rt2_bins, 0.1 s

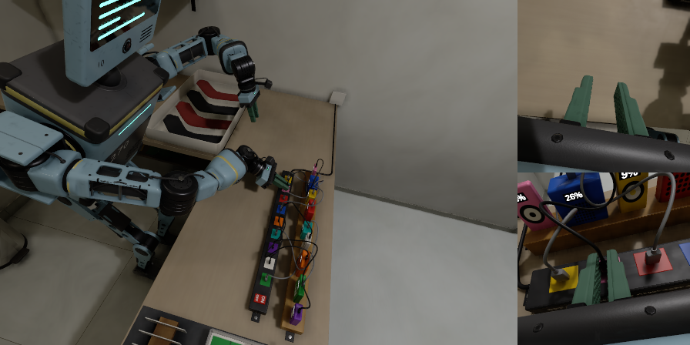R 667 108 43, 88 0 -47, 0 -100 0, 9. L 469 330 172, 30 -2 -95, -9 -100 -1, 26. Base. Camera 643 -519 767, -10 67 -73, 97 24 9

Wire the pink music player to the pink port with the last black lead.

0 128 128 128 127 118 128 255 128 128 128 128 128 128 194 128 128 128
